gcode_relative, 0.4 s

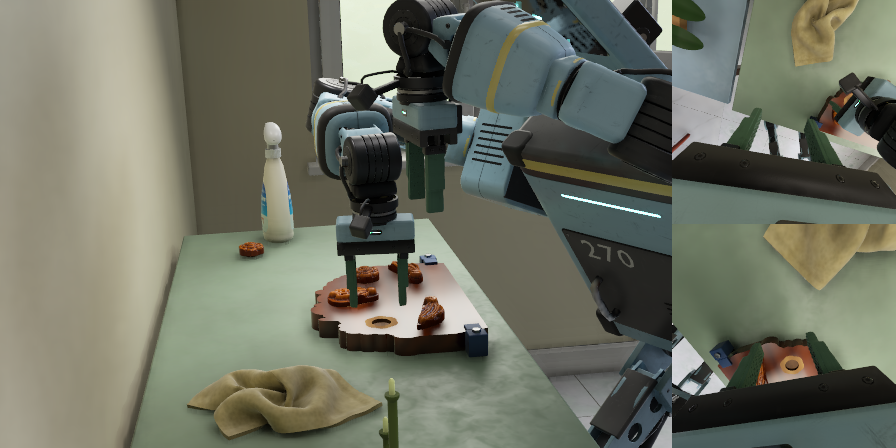R 451 -198 108, -1 0 -100, 80 -60 -1, 60. L 494 -36 297, -1 -1 -100, -37 -93 1, 60. Base. Camera 1201 801 568, -54 -80 -27, -82 57 -5

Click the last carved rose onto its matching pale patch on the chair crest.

T1 G91 G1 X-20.5 Y-95.5 Z-1.7 A0.1 B-0.1 C-25.9 S74.9
M100 (base) 0.2 -0.2 0.0
